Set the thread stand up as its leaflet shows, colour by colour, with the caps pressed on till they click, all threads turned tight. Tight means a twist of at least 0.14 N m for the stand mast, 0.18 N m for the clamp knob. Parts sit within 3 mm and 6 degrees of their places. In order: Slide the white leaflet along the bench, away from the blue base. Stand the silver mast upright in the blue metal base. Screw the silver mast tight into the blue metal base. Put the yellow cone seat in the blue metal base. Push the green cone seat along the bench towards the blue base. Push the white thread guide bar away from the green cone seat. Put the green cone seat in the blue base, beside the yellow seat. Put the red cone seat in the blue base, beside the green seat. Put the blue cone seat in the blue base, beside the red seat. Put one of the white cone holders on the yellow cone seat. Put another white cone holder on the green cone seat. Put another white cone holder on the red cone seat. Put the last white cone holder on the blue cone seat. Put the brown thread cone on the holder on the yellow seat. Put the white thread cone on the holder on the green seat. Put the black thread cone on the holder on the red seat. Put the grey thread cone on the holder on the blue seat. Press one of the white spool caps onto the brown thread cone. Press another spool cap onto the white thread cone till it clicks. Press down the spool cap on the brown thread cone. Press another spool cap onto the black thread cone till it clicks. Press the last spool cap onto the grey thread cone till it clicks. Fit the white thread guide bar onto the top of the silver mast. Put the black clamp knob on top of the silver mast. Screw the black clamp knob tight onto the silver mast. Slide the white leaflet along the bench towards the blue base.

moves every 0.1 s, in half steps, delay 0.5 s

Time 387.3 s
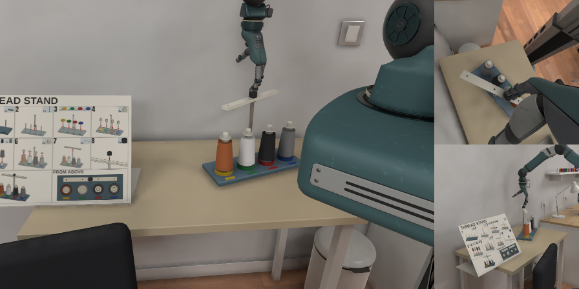C526 R527557494471581551539558429096t515488623i524606624m506610625e551452413

R489502466502382501500m500499500
R498502464500384500500m499499500
R504502464500384500500m499499500
R512500468500384500500m499498500
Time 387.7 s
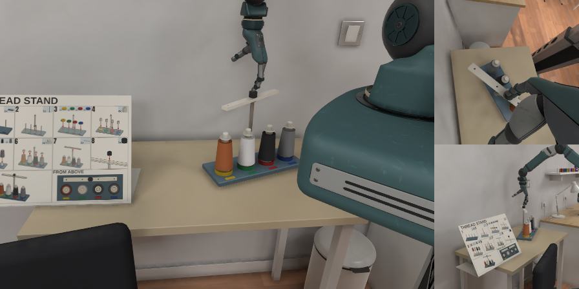C526 R524557491452580536564560452096t515488623i524606624m508613625e552450412

R517500470500384500500m499498500
R524500474500384500500m499497500
R529500479500386500500
R533500487500386500500m499498500
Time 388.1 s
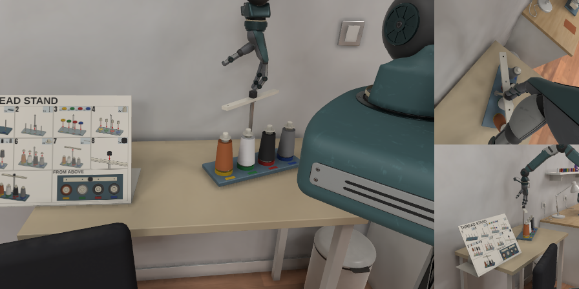C526 R522557482441580489579560514096t515488623i524606624m508611625e553448410

R533500493500384500500
R535502500500384500500
R534502506500384500500
R533500514500384500500
